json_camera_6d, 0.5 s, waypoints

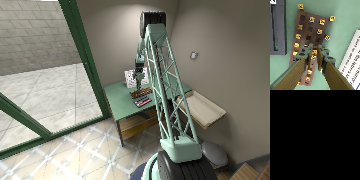R 43 -27 1164, 0 76 64, -52 -55 65, 13. Base. Camera 804, 0 -77 -64
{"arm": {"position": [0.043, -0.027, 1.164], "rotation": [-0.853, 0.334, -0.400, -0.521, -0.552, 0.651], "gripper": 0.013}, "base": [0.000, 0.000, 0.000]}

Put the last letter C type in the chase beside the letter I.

{"arm": {"position": [0.055, -0.005, 1.126], "rotation": [-0.307, 0.605, -0.734, -0.952, -0.197, 0.236], "gripper": 0.000}, "base": [0.000, 0.000, 0.000]}
